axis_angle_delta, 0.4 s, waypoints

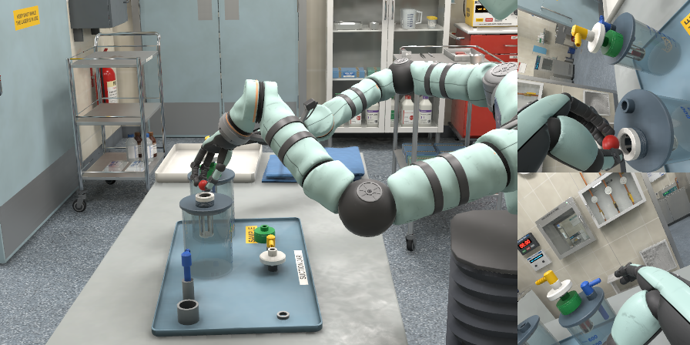R 622 -49 180, 10 96 -24, 99 -11 0, 81, tips 13 -31 89, 18 110 90, 3 110 91. L 650 229 193, 28 32 -91, -76 65 0, 15, tips 13 -25 104, 18 -53 105, 3 -52 105. Base. Camera 222 1432 620, 25 -92 -30, -97 -25 -2

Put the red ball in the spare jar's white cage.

right position: 0.0 0.0 0.0; thumb: 0.0 0.0 0.0; index: 0.0 0.0 0.0
left position: -0.1 0.0 -0.9; gripper: 0.0; thumb: 0.0 -0.4 -0.1; index: 0.0 0.3 -0.1; middle: 0.0 0.1 0.0
base: 0.0 0.0 0.0
